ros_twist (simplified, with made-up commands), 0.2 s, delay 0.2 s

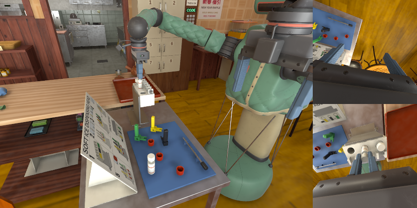R 744 -150 243, 1 -1 -100, -10 -99 1, 18. L 673 390 367, 0 0 -100, 0 100 0, 110. Base. Camera 993 564 519, -37 -78 -50, -91 42 1

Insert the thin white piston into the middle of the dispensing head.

right_twist: {linear: {x: 0.004, y: 0.000, z: -0.097}, angular: {x: -0.01, y: 0.01, z: -0.01}}
right_gripper: {position: 0.000}
left_twist: {linear: {x: 0.004, y: -0.001, z: -0.002}, angular: {x: 0.00, y: 0.00, z: 0.00}}
left_gripper: {position: 0.110}
cmd_vel: {linear: {x: 0.000, y: 0.000}, angular: {z: 0.00}}
